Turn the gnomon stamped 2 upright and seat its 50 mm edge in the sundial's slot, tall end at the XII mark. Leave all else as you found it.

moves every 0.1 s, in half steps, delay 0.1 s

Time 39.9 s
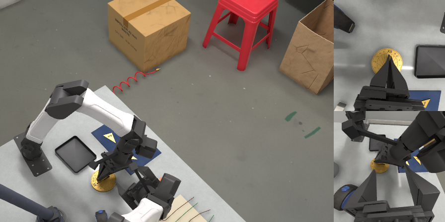C553 R489815421448552568568476570075 L465838425463589472434496575002

L500508500
hold
hold
hold
L497502500497498503500
L496500501495498504500
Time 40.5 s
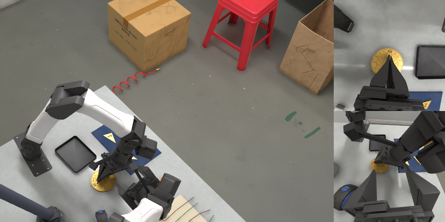C553 R489815421448552568568476570075 L465839425463589472434496575002

L496500498494500505500
L496500498494500508500
L499500498494500511500
L500502500491500511500
L501504502492500509500
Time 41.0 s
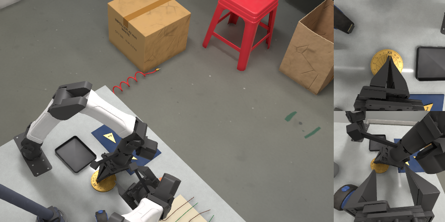C553 R489815421448552568568476570075 L465839425459586469434496575002

L504506502494500508500
L505506503
L505506503498502501500
hold
hold
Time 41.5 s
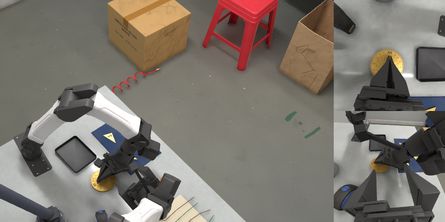C553 R489815421448552568568476570075 L465839425454581465434495575002

L503504503
L501504502502500499514
hold
hold
hold
L503500503500502500520
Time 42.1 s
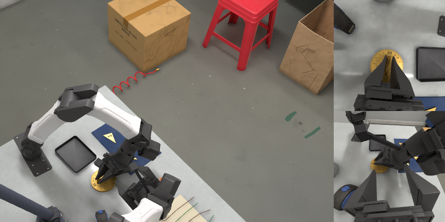C553 R489815421448552568568476570075 L465839425453581465434495575016

L503488503
L500470503502500499500
L497446500503500497500
L494428500508500493500
L482414510515500481500
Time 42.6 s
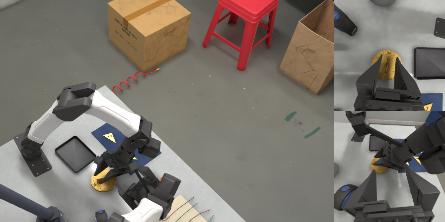C553 R489815421448552568568476570075 L465834425454582465434495575036

L465412520523500472500
L450434531523498472500
L441462536520498477500
L447484533514500483500
L460494524508502488500
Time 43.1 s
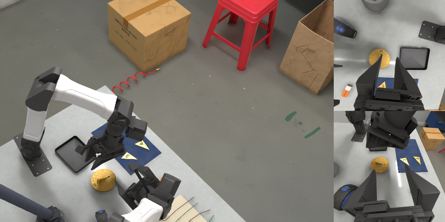C553 R489815421448552568568476570075 L457818430470593477433497574036

L478500514505502493500
hold
hold
hold
L500500503
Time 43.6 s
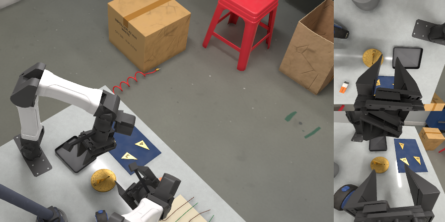C553 R489815421448552568568476570075 L452817433475595481434497575036

hold
hold
hold
hold
hold
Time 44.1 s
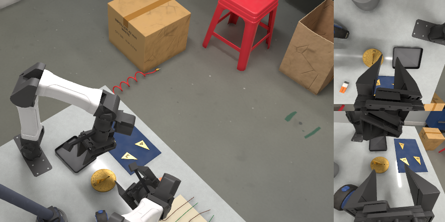C553 R489815421448552568568476570075 L452817433475595481433497575036

hold
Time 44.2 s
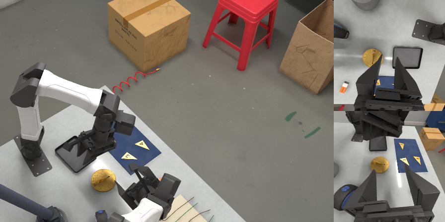C553 R489815421448552568568476570075 L452817433475595481433497575036

hold
hold
hold
hold
hold
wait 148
done
